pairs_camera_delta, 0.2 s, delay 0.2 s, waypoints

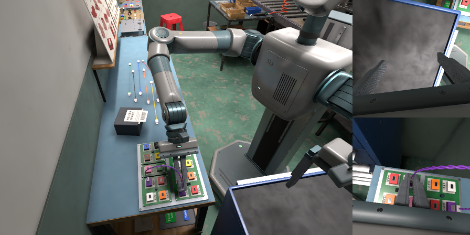R 21 241 688, 10 99 13, -99 12 -12, 8. L 313 200 431, 1 71 70, -47 -61 63, 128. Base. Camera 1509, -1 -72 -70

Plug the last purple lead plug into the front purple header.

R: position x=+0 y=+4 z=+4 rotation rx=-1.4 ry=+0.3 rz=-0.4 grip=-8 | L: position x=+0 y=-1 z=+0 rotation rx=-0.1 ry=+0.0 rz=+0.0 | base forward=-1 left=+0 turn_left=+0.0
